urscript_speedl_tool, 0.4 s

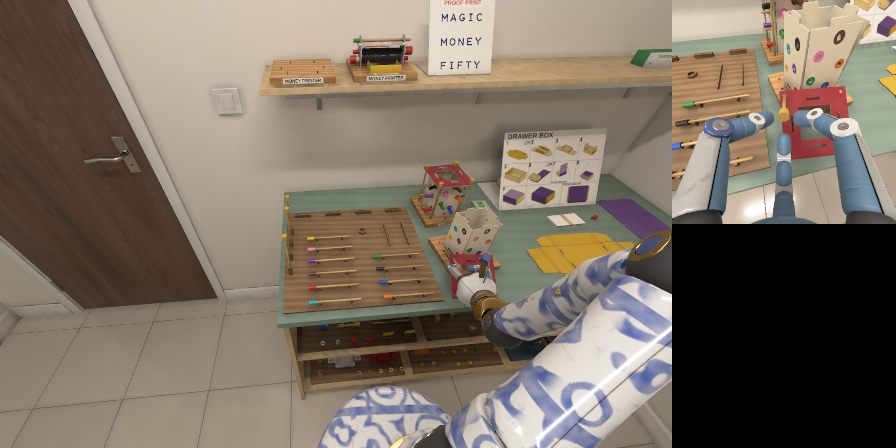R 353 647 492, 11 46 88, 83 45 -33, 26, tips 0 -22 146, 18 10 146, -18 10 146. Base. Head -2 43. Camera 1563, 0 68 73, 100 0 0

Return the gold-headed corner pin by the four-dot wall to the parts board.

speedl(in_tool([-0.001, -0.001, 0.065, -0.01, 0.03, -0.01]), a=5)
rq_move(251)
set_thumb([0.000, 0.017, -0.006])
set_index([-0.017, -0.011, -0.009])
set_middle([0.018, -0.011, -0.009])
set_base([0.000, 0.000, 0.000])
set_head([0.00, 0.00])
